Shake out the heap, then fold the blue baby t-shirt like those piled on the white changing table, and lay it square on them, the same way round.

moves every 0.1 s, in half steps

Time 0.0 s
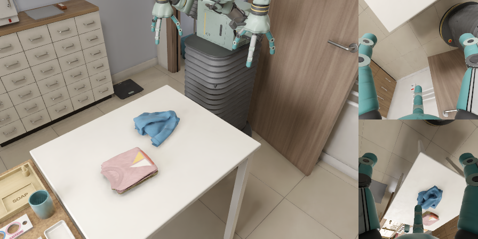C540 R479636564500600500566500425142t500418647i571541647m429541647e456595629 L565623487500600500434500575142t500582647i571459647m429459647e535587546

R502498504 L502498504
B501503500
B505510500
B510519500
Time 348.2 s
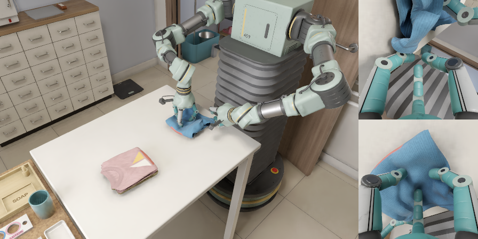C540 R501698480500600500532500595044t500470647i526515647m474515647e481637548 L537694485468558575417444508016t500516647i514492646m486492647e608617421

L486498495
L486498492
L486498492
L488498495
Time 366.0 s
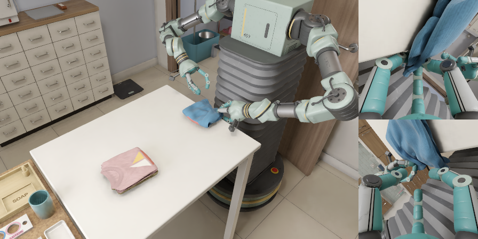C540 R522683517550561439547540579043t500470647i526515647m475515647e485657622 L543698496440550562421456458003t500505644i514492647m494495644e623630421

R503500514487504491500
R502500513487502491500
R502498513490502490500
R500498511490502490500 L503496500
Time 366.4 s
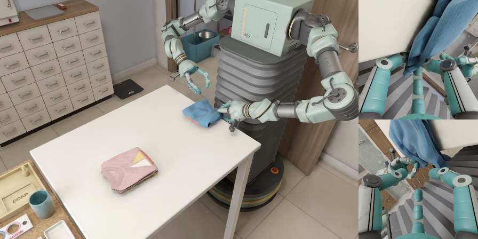C540 R522683519553553434551543575043t500470647i526515647m475515647e488658628 L543698496440550562421456458003t500505644i514492647m494495644e623630421

R502498510493502493500
hold
R503498503
hold
hold
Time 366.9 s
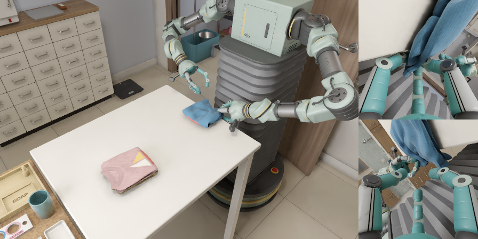C540 R522683520553550432552543573043t500470647i526515647m475515647e489658630 L543698496440550562421456458003t500505644i514492647m494495644e623630421

hold
hold
R506498500 L503498500
hold
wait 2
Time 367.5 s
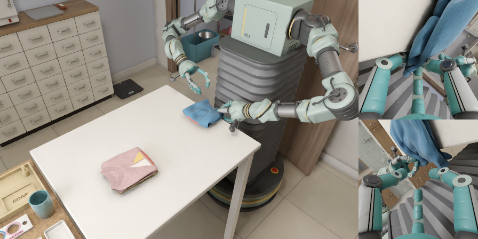C540 R522683520554550432552543573043t500470647i526515647m475515647e489658630 L543698495440550562421456458003t500505644i514492647m494495644e623630421

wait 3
Rt500510502i512507501m507496502
Ri516509503
Rt500512500i516509502m507496501
Rt500511498i515509500m510494499
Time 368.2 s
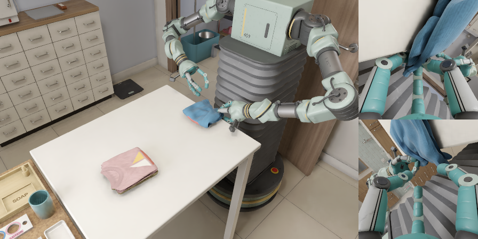C540 R522683520553550432552543573042t500482648i541524649m481511649e489658630 L543698495440550562421456458003t500505644i514492647m494495644e623630421

Ri512507498m509494498
Rt500505499i512507498m507496498
hold
Ri505503499
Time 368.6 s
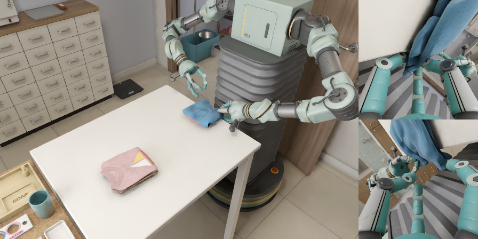C540 R522683520553550432552543573042t500488647i554531647m489506647e489658630 L543698495440550562421456458003t500505644i514492647m494495644e623630421

hold
hold
R504500498
R506504497
R507506496
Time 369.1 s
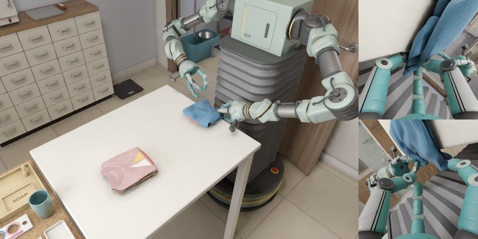C540 R523684520553550432552543573043t500488647i555532647m489506647e489659630 L543698496440550562421456458003t500505644i514492647m494495644e623630421

R508508494
R508510494
R510514493
R511516491
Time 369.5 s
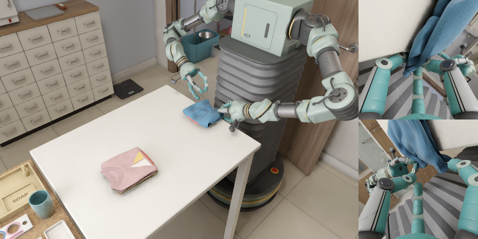C540 R524685519554550432552543573043t500488647i555532647m489506647e490660629 L543698495440550562421456458003t500505644i514492647m494495644e623630421

R511520491
R511522491
R511524491
R511526491
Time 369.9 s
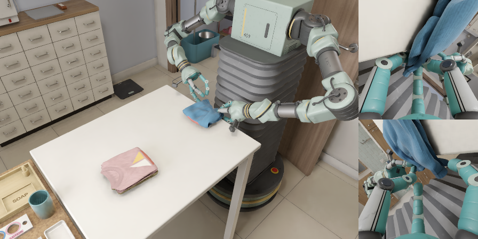C540 R525690517554550432552543573043t500488647i555532647m489506647e491663627 L543698495440550562421456458003t500505644i514492647m494495644e623630421

R510530493
R508530494
R508530494
R507524493
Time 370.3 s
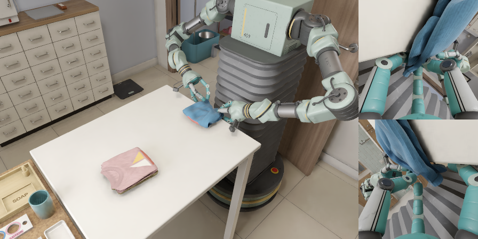C540 R526695515554550432552543573043t500488647i555532647m489506647e493666626 L543698495440550562421456458003t500505644i514492647m494495644e623630421

R508518491
R510512490
R512508487
R512506487
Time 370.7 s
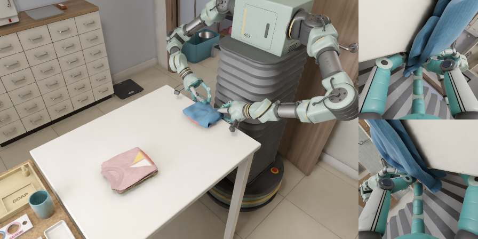C540 R528697514554550432552543573043t500488647i555532647m489506647e494668624 L543698495440550562421456458003t500505644i514492647m494495644e623630421

R512502487
R512502490
R511500491
hold
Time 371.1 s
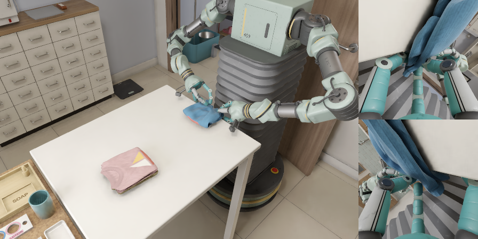C540 R529698511554550432552543573043t500488647i555532647m489506647e495670622 L543698495440550562421456458003t500505644i514492647m494495644e623630421

hold
R503498500
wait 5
R500498503
hold
R499498501
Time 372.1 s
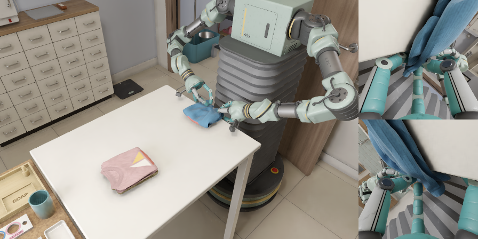C540 R530698511554550432552543573043t500488647i555532647m489506647e495670621 L543698495440550562421456458003t500505644i514492647m494495644e623630421

hold
hold
hold
hold
Ri484491501
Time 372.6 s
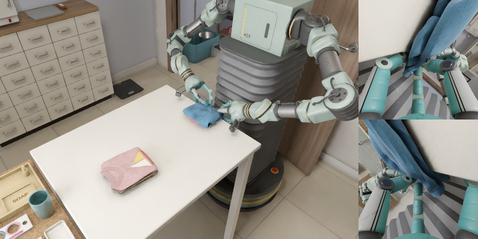C540 R529698511553550432552543573042t500488647i555532647m489506647e495670621 L543698495440550562421456458003t500505644i514492647m494495644e623630421

hold
Ri484491500
Ri486492499
hold
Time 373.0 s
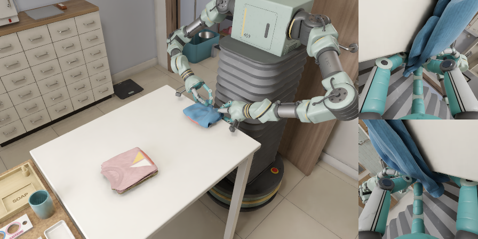C540 R529698511553550432552543573029t500488647i537522647m489506647e495670621 L543698495440550562421456458003t500505644i514492647m494495644e623630421

hold
hold
hold
hold
Rt500514493i493496502m513493492
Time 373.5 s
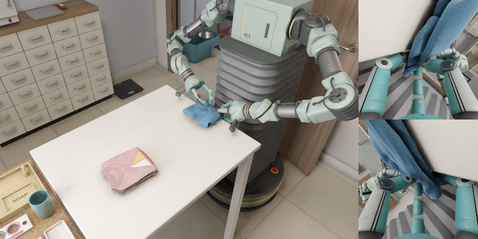C540 R529698511553550432552543573024t500488647i531518647m489506647e495670621 L543698495440550562421456458003t500505644i514492647m494495644e623630421

Ri490494500
Rt500511495i489494499
Ri488493497
Ri488493497
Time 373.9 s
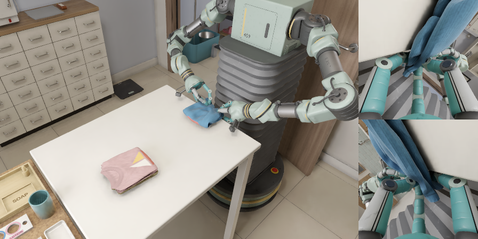C540 R529698511553550432552543573006t500496644i519511646m495506644e495670621 L543698495440550562421456458003t500505644i514492647m494495644e623630421

Ri489493497
Ri489493496
Ri488493495
Ri488493495
Ri488492495
hold
Ri487492494
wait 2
R500492503501502496500 L500492500503498497500
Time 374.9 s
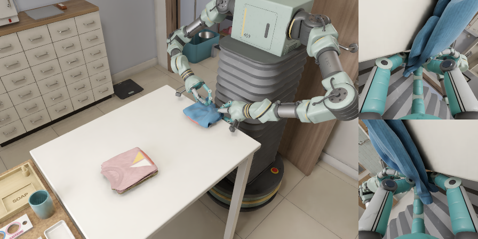C540 R529698511553550432552543573004t500495645i515509647m494504644e495670621 L543698495440550562421456458003t500505644i514492647m494495644e623630421

R499484504504504493500 L501486499507494496500
R496478507505508488500 L501480499510492493500
R495476506507508487500 L503476497512490492500
R495474506509510484500 L500474497515490490500
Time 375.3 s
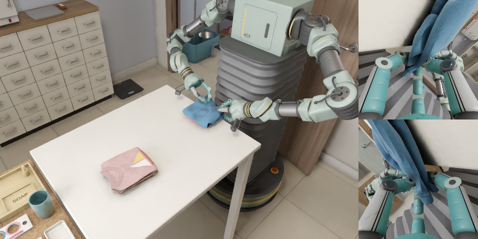C540 R528695512554549431558538572004t500495645i515509647m494504644e494669622 L543696495439549562421462452003t500505644i515492647m494495644e624629420

R494472503512510481500 L500472497518490487500
R493470502515514478500 L499470499521488484500
R494470500515514475500 L500470497522486482500
R496468502517516473500 L500468497526484481500
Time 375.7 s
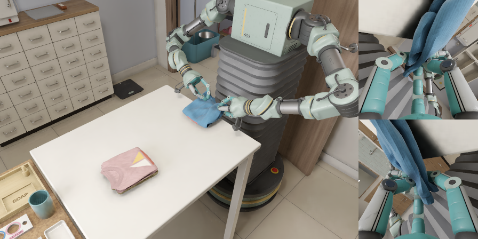C540 R527691512555547431567524570004t500495645i515509647m494505644e494668622 L543691494439548563422476443003t500505644i515493647m494495644e625626420

R496468499519516471500 L498468496528484479500
R496468499519518471500 L496468496529482481500
R496470499517516470500 L496470496528482479500
R496474499517516470500 L497474497528484479500
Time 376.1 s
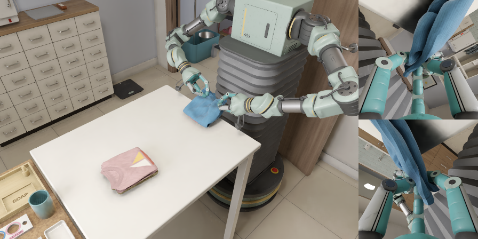C540 R526686511556545431576505565004t500495645i515508647m494505644e493668622 L542686494438545564426495433003t500505644i515493647m494495644e627624420

R496476499516516471500i486493493 L497476497526486481500
R497480497516514474500 L497480497525486482500
R497484497515512478500 L498484496522488485500
R497488497513510480500 L498488496519488488500
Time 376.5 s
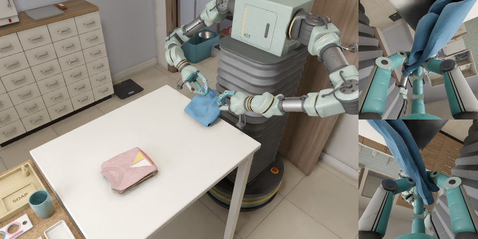C540 R526683511557542430580488558004t500495645i516508647m494505644e493668622 L541683493438543566432512428003t500505644i515493647m494495644e627623419

R497490497511508483500 L500490497517490488500
R499492499508508486500 L499492499515492490500
R500494500507506487500 L499494499511494491500
hold
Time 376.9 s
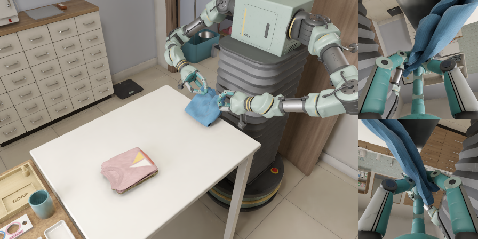C540 R525682510558541429581479554004t500495645i516508647m494505644e494669622 L541682492437541566436522426003t500505644i515493647m494495644e628623419

hold
R501498501
hold
L501498501500500500500
hold
R500496500501502499500 L501496501501500499500
R497494500504502496500 L500494500506498497500
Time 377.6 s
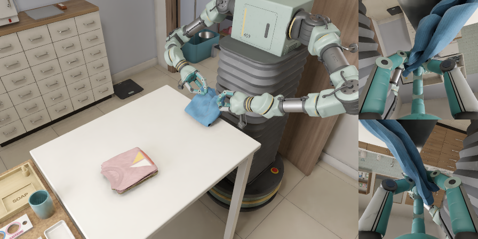C540 R525682510558540429581476553004t500495645i516508647m494505644e494669621 L541682492438541567437524426003t500505644i515493647m494495644e628623419

R496492499504504493500 L499492499508496494500
R496492499505504491500 L497490497511496494500
R496490496505504488500 L497490494511496494500
R496488496507504487500 L496488493512496492500
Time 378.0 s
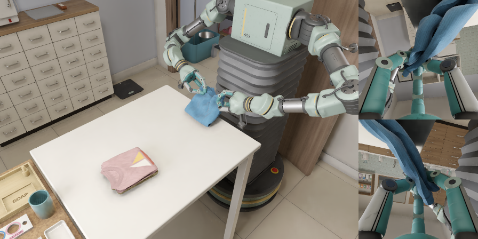C540 R524681510559539429581470551004t500495645i516508647m494505644e494669621 L540681492438539568439530426003t500505644i515494647m494495644e628622419

R493486493508506486500 L494486492512494492500
R491484495508506483500 L491484492515494492500
R490482493509506481500 L491482492517494491500
R488480492508506480500 L490480490519494488500
